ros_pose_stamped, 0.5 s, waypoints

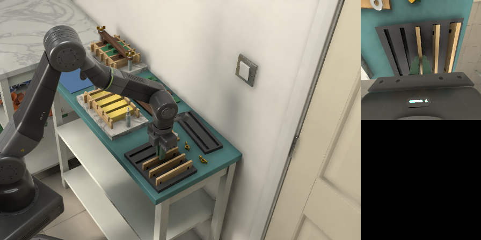R 458 -317 48, 0 0 -100, -27 -96 0, 7. Base. Camera -471 -981 1234, 63 40 -66, 59 -80 7
pose: {position: {x: 0.4581, y: -0.3175, z: 0.0481}, orientation: {x: -0.991, y: 0.136, z: 0.002, w: 0.001}}
gripper: {position: 0.0068}
base: {forward: 0.0000, left: 0.0000, turn_left: 0.000}

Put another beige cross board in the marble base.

pose: {position: {x: 0.4714, y: -0.2722, z: 0.0994}, orientation: {x: -0.991, y: 0.136, z: 0.001, w: 0.001}}
gripper: {position: 0.0000}
base: {forward: 0.0001, left: 0.0001, turn_left: 0.000}
